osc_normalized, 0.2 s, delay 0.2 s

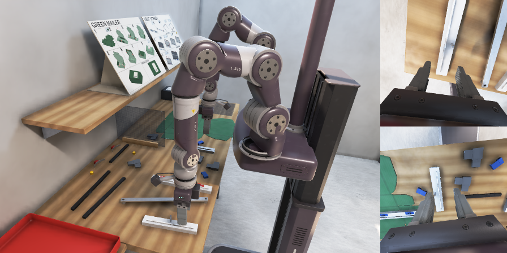R 288 -175 141, 0 0 -100, -9 100 0, 43. L 264 309 70, -1 0 -100, 8 -100 0, 54. Base. Camera 117 904 681, 21 -87 -44, -97 -25 4

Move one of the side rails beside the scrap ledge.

[-0.034, 0.136, -0.051, 0.002, -0.006, 0.398, 0.09, 0.036, -0.004, -0.004, 0.000, 0.000, 0.000, -0.14, 0.000, 0.000, 0.000]
